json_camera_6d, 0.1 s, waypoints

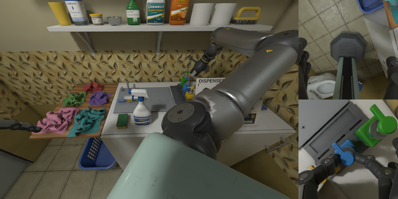R 313 -166 756, -27 54 80, 57 -58 58, 19, tips 0 -20 145, 23 78 145, 0 16 146, -23 78 145. L -392 135 262, 0 74 67, 49 -59 64, 126, tips 0 76 145, 23 -74 147, 0 -74 147, -23 -74 147. Base. Head -61 42. Camera 1409, 0 -74 -68
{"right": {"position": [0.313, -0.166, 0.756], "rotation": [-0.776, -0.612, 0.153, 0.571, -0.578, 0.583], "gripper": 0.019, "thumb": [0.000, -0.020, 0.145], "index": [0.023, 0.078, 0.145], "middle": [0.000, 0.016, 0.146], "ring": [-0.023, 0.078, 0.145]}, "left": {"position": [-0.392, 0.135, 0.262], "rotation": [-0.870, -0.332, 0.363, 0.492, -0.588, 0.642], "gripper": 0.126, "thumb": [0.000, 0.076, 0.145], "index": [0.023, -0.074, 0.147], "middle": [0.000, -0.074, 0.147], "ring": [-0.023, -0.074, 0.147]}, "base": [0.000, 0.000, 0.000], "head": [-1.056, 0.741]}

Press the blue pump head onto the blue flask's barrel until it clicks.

{"right": {"position": [0.313, -0.162, 0.759], "rotation": [-0.776, -0.612, 0.153, 0.571, -0.578, 0.583], "gripper": 0.004, "thumb": [0.000, -0.009, 0.141], "index": [0.023, 0.078, 0.145], "middle": [0.000, 0.000, 0.140], "ring": [-0.023, 0.078, 0.145]}, "left": {"position": [-0.392, 0.135, 0.262], "rotation": [-0.871, -0.333, 0.363, 0.492, -0.588, 0.642], "gripper": 0.126, "thumb": [0.000, 0.076, 0.145], "index": [0.023, -0.074, 0.147], "middle": [0.000, -0.074, 0.147], "ring": [-0.023, -0.074, 0.147]}, "base": [0.000, 0.000, 0.000], "head": [-1.047, 0.738]}
